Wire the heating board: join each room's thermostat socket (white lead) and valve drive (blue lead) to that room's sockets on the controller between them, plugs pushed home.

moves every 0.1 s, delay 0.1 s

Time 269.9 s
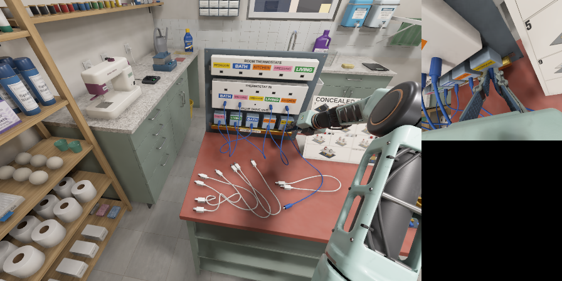C540 R597628429479568570589543486013e582537310

R501501512495498500500
R502500513493497501500
R502500512496498500500
R501501511501501499500
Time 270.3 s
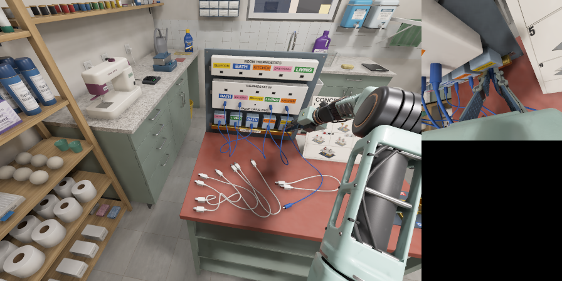C540 R597628430474575561589543486013e579541316

R501502511507504499500
R500504511511505499500
R499506511513506498500
R498507511511506498500
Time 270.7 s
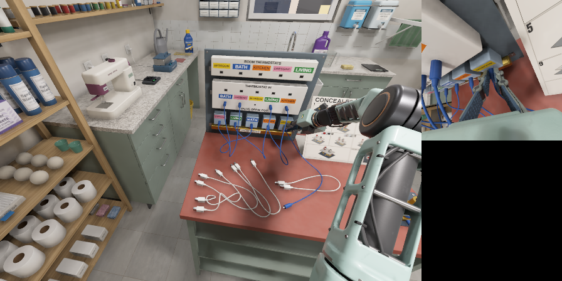C539 R597628431479567571589543486013e582538312

R499507511507504498500
R499506511502501499500
R500504512498499500500
R500503511495498501500
